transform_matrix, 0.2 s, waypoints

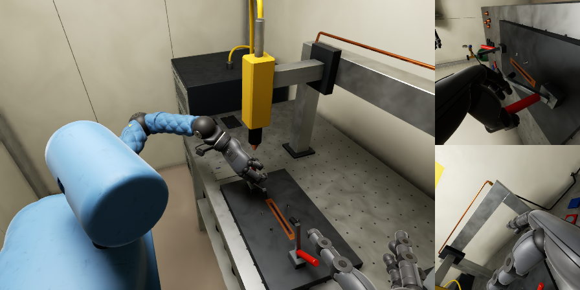R 474 -185 319, 38 92 -6, 92 -38 -12, 96, tips 17 -13 122, 29 106 123, 6 107 125, -18 107 121. L 536 226 99, 81 0 -59, 8 99 10, 39, tips 16 -19 124, 26 -75 124, 6 -75 124, -13 -40 67. Camera 233 -327 645, 24 78 -58, 94 -33 -5
right matrix: 0.131 0.917 0.378 0.474 0.006 -0.382 0.924 -0.185 0.991 -0.119 -0.055 0.319; gripper: 0.096; thumb: 0.017 -0.013 0.122; index: 0.029 0.106 0.123; middle: 0.006 0.107 0.125; ring: -0.018 0.107 0.121
left matrix: -0.586 0.080 0.806 0.536 0.131 0.991 -0.003 0.226 -0.800 0.104 -0.591 0.099; gripper: 0.039; thumb: 0.016 -0.019 0.124; index: 0.026 -0.075 0.124; middle: 0.006 -0.075 0.124; ring: -0.013 -0.040 0.067

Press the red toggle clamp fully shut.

right matrix: 0.130 0.917 0.377 0.474 0.006 -0.381 0.924 -0.185 0.992 -0.118 -0.055 0.319
left matrix: -0.584 0.079 0.808 0.537 0.178 0.984 0.032 0.203 -0.792 0.162 -0.589 0.088; gripper: 0.037; thumb: 0.016 -0.021 0.124; index: 0.026 -0.075 0.125; middle: 0.006 -0.075 0.125; ring: -0.013 -0.041 0.067
